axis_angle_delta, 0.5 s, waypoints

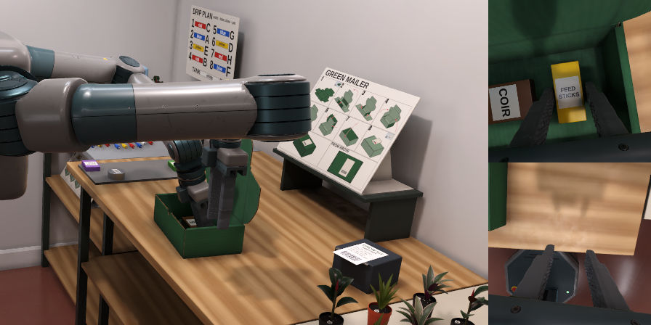R 509 -177 174, 0 0 -100, -8 -100 0, 46. L 609 44 21, 32 -2 -95, -10 -99 -1, 48. Base. Camera -158 -1354 721, 50 82 -29, 87 -49 11

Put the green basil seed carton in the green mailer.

right position: 0.0 0.1 0.0
left position: 0.1 0.5 6.4
base: 0.0 0.0 0.0
